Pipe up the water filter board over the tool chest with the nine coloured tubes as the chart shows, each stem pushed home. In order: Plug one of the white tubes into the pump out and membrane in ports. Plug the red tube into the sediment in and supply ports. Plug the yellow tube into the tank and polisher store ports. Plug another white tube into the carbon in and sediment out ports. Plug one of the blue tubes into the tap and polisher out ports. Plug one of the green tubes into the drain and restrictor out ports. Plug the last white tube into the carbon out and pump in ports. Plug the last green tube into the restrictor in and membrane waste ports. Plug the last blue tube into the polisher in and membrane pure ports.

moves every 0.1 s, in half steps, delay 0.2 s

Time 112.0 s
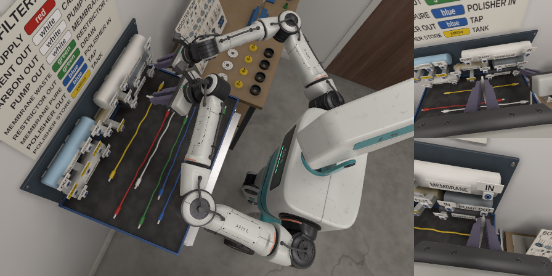C566 R476721420434571526536500593012e590675432 L478695366434570526536500593012e511665277

hold
R499500502
R507500499
R510498498
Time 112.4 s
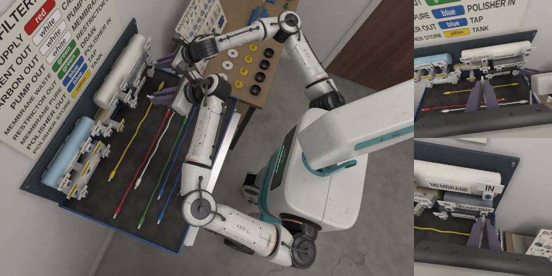C566 R476721420435571525536500593012e589675432 L479695366434570526536500593012e511665277

R505494498
R496496500
R490500502
R490500504
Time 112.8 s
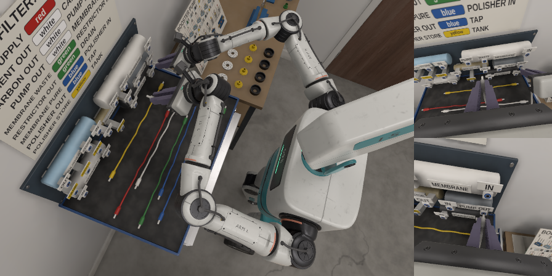C566 R477720420434571526536500593012e590675433 L478695366434570526536500593012e511665277

R491500505
R495500502
R495500502
hold
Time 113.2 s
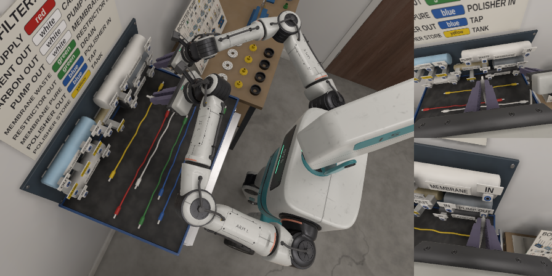C566 R475721420434571525536500593012e589675432 L479695366434570526536500593012e511665277

hold
R486498507501500503500
R473498513502498505500
R462496519503498508500
R454494522504500510500
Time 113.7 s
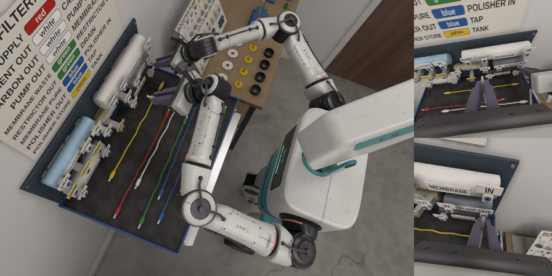C566 R475721420435571525536500593012e588675432 L479694366434570526536500593012e511665277

R452492526
R453492524 L490508502499500497500
R468494515502502510500
R487496505502502505500e504496502 L490506504
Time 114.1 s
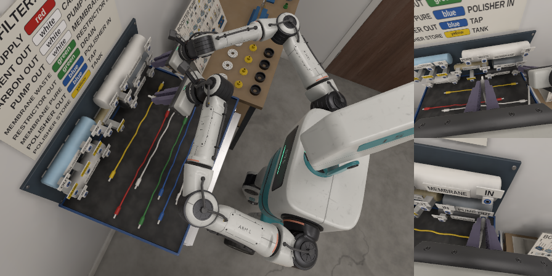C566 R473721421435572525535500594013e587675431 L480694366434570526536500593012e511665277

R494498504e506494502
R497498501501500503500e504498502
Re500500500
R496498498499500502500
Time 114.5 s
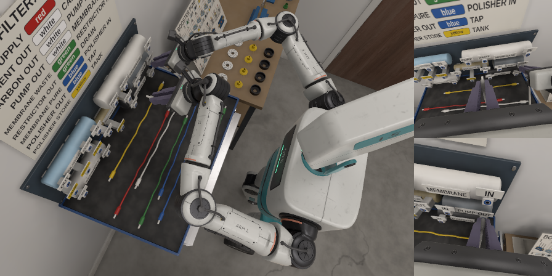C566 R473721421434571525536499593012e587674431 L478695366434571526536500593012e511665277

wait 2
R495496502500500504500 L500500500
R491496507501498507500
R477494514503498508500
R461492521504500510500
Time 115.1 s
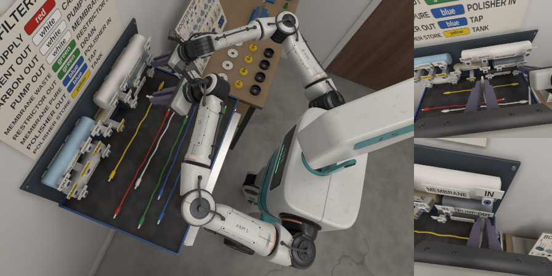C566 R473721421434571525536500593012e587674431 L478695366434571526536500593012e511665277

R458492524504500510500
hold
R477494514503502508500
R490496504501502503500
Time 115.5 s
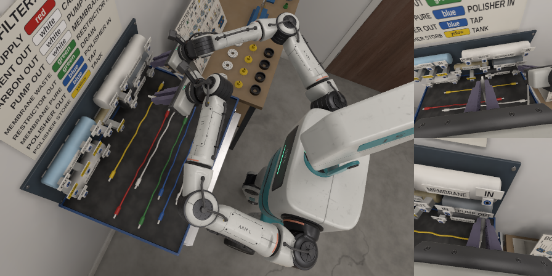C566 R472721421434571524535500594012e587675431 L480694366434570526536500593012e512665277

R497498501500502500500
R501498498
R501498498
hold
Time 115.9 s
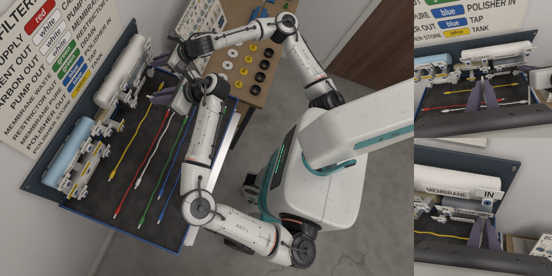C566 R472721421434571525535500594012e587675431 L478695367434571526536500593012e511665277

hold
R501498498500500500512
hold
hold
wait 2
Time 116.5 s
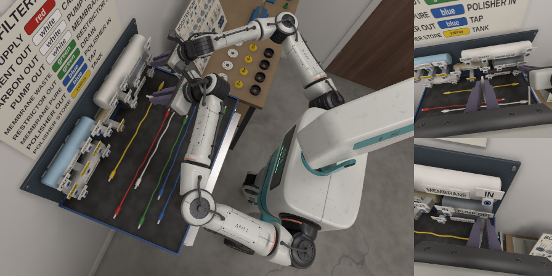C566 R472721421434571525536500593012e587675431 L478695367434571526536500593012e511665277

hold
R515488495 L504500510508500497500
R541466485 L514498530521500491500
R564448477e544472514 L522498542531500489500
